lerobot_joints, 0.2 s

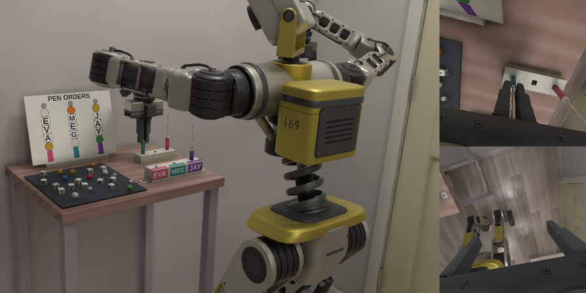R joints 110 72 -71 128 -59 115 -116, 278 -276 271, 0 0 -100, 0 -100 0, 110. L joints 94 22 -102 74 96 -81 53, 528 110 73, 1 1 -100, 4 -100 -1, 9. Torso joints 377. Base. Camera -796 860 501, 75 -60 -28, -61 -79 6
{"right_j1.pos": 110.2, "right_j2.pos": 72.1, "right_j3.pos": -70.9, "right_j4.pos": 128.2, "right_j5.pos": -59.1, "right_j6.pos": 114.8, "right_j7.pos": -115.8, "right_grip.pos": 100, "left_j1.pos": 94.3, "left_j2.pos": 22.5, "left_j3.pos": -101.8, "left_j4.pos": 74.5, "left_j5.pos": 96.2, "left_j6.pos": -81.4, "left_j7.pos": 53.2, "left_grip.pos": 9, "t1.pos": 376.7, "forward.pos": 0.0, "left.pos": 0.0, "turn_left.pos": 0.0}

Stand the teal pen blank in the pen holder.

{"right_j1.pos": 110.2, "right_j2.pos": 72.1, "right_j3.pos": -70.9, "right_j4.pos": 128.2, "right_j5.pos": -59.1, "right_j6.pos": 114.8, "right_j7.pos": -115.8, "right_grip.pos": 100, "left_j1.pos": 95.0, "left_j2.pos": 22.6, "left_j3.pos": -101.4, "left_j4.pos": 74.6, "left_j5.pos": 96.5, "left_j6.pos": -82.2, "left_j7.pos": 53.2, "left_grip.pos": 0, "t1.pos": 376.8, "forward.pos": 0.0, "left.pos": 0.0, "turn_left.pos": 0.0}
